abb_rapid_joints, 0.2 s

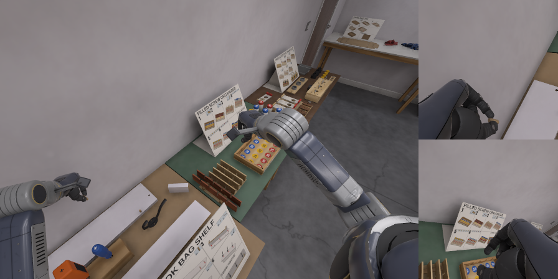R joints 56 53 -66 118 28 -84 36, 519 -214 1285, 26 0 -97, 97 0 26, 9, tips 15 30 125, 15 64 125, 6 44 74, -10 40 66, -21 40 59. L joints 65 24 -49 106 19 -83 2, 479 344 1145, 0 0 -100, -99 -17 0, 0, tips 15 -37 125, 16 -57 125, 6 -44 70, -10 -41 62, -21 -40 56. Torso joints 844. Base. Camera 113 -17 1707, 69 -14 -71, -20 -98 0
T_ROB_R: MoveAbsJ [55.7,53.3,-66.1,118.2,28.4,-83.9,36.5], vmax, fine, tool0;
T_ROB_R: g_MoveTo 9.2;
T_ROB_R: Set_thumb [14.8,29.7,124.6];
T_ROB_R: Set_index [15.4,64.1,125.1];
T_ROB_R: Set_middle [6.2,43.8,74.0];
T_ROB_R: Set_ring [-9.7,40.4,65.6];
T_ROB_R: Set_little [-21.4,39.5,59.2];
T_ROB_L: MoveAbsJ [64.8,23.7,-49.1,106.1,19.2,-83.1,2.1], vmax, fine, tool0;
T_ROB_L: g_MoveTo 0.0;
T_ROB_L: Set_thumb [14.8,-37.5,124.6];
T_ROB_L: Set_index [16.1,-56.7,125.0];
T_ROB_L: Set_middle [6.3,-43.7,69.5];
T_ROB_L: Set_ring [-9.7,-41.0,61.8];
T_ROB_L: Set_little [-21.4,-40.2,55.8];
Set_torso [843.5];
Set_base [0.0,0.0,0.0];

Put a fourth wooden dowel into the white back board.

T_ROB_R: MoveAbsJ [55.6,53.3,-66.1,118.2,28.3,-84.0,36.6], vmax, fine, tool0;
T_ROB_R: g_MoveTo 9.3;
T_ROB_R: Set_thumb [14.9,30.0,124.7];
T_ROB_R: Set_index [14.9,63.5,125.1];
T_ROB_R: Set_middle [6.1,43.7,74.1];
T_ROB_R: Set_ring [-9.7,40.4,65.4];
T_ROB_R: Set_little [-21.2,39.5,59.2];
T_ROB_L: MoveAbsJ [64.8,23.7,-49.1,106.0,19.3,-82.9,2.0], vmax, fine, tool0;
T_ROB_L: g_MoveTo 0.1;
T_ROB_L: Set_thumb [15.8,-40.7,123.0];
T_ROB_L: Set_index [17.0,-54.0,124.1];
T_ROB_L: Set_middle [6.2,-43.5,69.7];
T_ROB_L: Set_ring [-9.7,-41.1,61.6];
T_ROB_L: Set_little [-21.2,-40.2,55.7];
Set_base [0.0,0.0,-1.4];
